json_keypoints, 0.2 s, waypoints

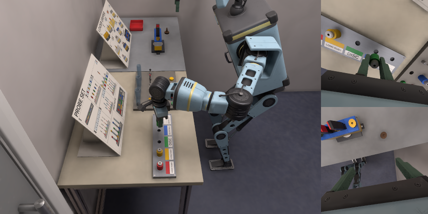R 380 -441 218, 0 0 -100, 0 -100 0, 110. L 509 462 66, 1 0 -100, 24 -97 0, 26. Base. Camera 516 1237 935, -1 -71 -70, -100 2 0
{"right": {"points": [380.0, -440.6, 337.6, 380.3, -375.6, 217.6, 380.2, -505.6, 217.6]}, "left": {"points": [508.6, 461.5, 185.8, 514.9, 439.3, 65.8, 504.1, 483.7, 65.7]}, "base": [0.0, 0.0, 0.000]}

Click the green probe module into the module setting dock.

{"left": {"points": [509.4, 507.9, 175.9, 512.9, 498.2, 55.9, 507.6, 517.4, 55.8]}, "base": [0.0, 0.1, 0.000]}
